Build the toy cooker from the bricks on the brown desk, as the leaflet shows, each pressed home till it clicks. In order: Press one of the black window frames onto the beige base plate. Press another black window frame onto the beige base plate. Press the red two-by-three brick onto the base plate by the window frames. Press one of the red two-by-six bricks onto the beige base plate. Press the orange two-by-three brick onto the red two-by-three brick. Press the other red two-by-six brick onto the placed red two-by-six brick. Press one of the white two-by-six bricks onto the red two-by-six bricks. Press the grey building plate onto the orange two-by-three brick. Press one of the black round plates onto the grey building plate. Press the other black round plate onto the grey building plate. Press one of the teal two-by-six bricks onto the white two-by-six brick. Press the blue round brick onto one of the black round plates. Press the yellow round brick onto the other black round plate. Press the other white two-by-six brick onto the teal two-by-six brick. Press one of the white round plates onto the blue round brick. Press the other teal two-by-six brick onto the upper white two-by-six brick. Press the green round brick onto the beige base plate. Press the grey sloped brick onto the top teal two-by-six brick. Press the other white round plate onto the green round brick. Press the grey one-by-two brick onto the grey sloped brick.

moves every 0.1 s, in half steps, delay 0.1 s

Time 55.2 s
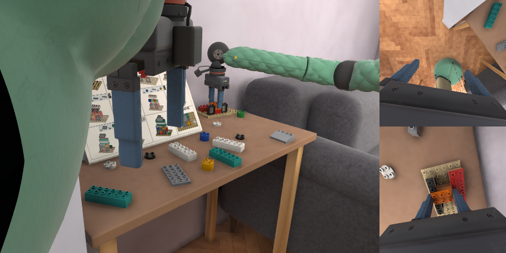C519 R530584555500600500448500586046e654544532 L491531329501600500530500595110e494515209

hold
hold
hold
R503474497
R503444497
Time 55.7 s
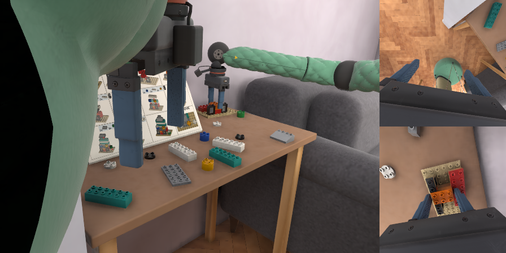C519 R530584555499600499448500586055e654544532 L491531329500600500530500595110e495514209

R503406495
R507384489500500500540
R510368477501498502540
R516370459500498503540e499442506
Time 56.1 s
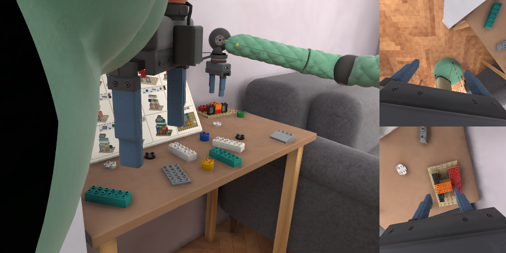C519 R530567554499600499448500586055e653537533 L491531329500600500530500595110e495514208

R524390431498496501540e516418507
R531418405498496501520e529418507
R531452385497496503500e524452501
R523484376
